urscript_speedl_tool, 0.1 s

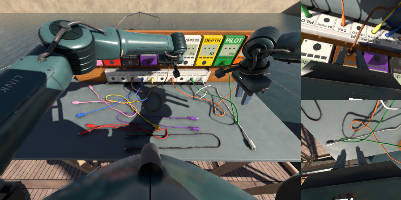R 353 297 298, 34 94 -1, 2 0 100, 31. L 90 284 541, 0 71 71, -100 -1 1, 30. Base. Head 0 46. Camera 439, 0 72 70, 100 0 0

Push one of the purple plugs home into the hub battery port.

speedl(in_tool([0.113, 0.000, 0.008, 0.00, -0.08, 0.01]), a=5) # right
rq_move(184) # right
speedl(in_tool([-0.032, 0.026, -0.104, -0.07, 0.01, -0.18]), a=5) # left
rq_move(184) # left
set_base([0.000, 0.000, 0.00])
set_head([0.00, 0.00])
